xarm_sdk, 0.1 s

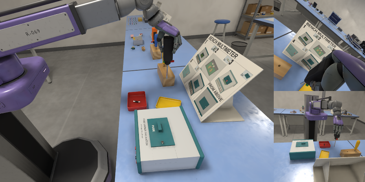R 750 -10 273, 0 2 -100, 97 -26 -1, 36, tips 16 20 122, 21 71 123, 4 71 123, -13 67 119, -28 66 108. Camera 485 -587 517, 13 78 -61, 97 -22 -7
arm.set_servo_cartesian([749.6, -9.8, 272.6, -179.7, -0.9, 74.8])
arm.set_gripper_position(327)
arm.move_thumb(15.9, 20.1, 122.0)
arm.move_index(20.7, 70.8, 123.1)
arm.move_middle(3.7, 71.1, 123.0)
arm.move_ring(-12.6, 66.7, 119.0)
arm.move_little(-27.9, 65.8, 108.0)

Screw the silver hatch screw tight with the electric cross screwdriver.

arm.set_servo_cartesian([725.0, -63.3, 278.6, -179.2, -0.5, 73.3])
arm.set_gripper_position(194)
arm.move_thumb(16.9, 58.1, 106.0)
arm.move_index(20.7, 47.1, 117.2)
arm.move_middle(4.2, 57.8, 118.8)
arm.move_ring(-12.0, 63.1, 117.9)
